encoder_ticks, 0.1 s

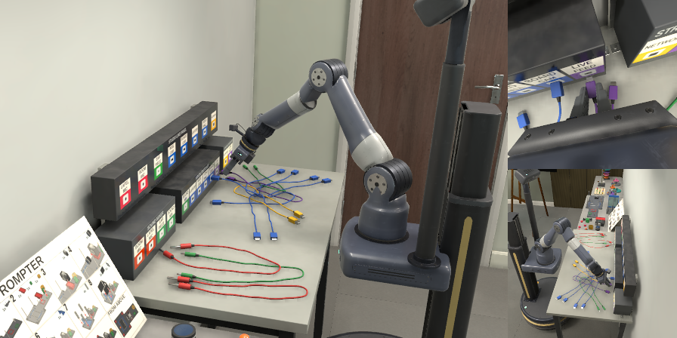R joints 30 47 78 37 29 -60, 626 -251 52, 58 0 -81, 1 -100 0, 16. Torso joints 422. Base. Camera 92 1609 758, 21 -92 -34, -97 -24 3
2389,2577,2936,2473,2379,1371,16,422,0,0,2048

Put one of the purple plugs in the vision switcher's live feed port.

2388,2582,2921,2451,2393,1393,0,422,0,0,2048
